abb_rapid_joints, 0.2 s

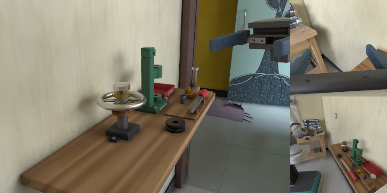R joints 37 6 137 67 96 39, 384 12 266, 25 96 -15, 96 -27 -8, 110. Torso joints 426. Camera 214 382 314, 68 -66 -32, -69 -72 0
MoveAbsJ [37.0,6.0,136.5,67.2,96.2,39.2], vmax, fine, tool0;
g_MoveTo 110.0;
Set_torso [425.7];

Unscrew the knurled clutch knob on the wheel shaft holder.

MoveAbsJ [32.9,3.7,130.4,65.0,90.4,46.6], vmax, fine, tool0;
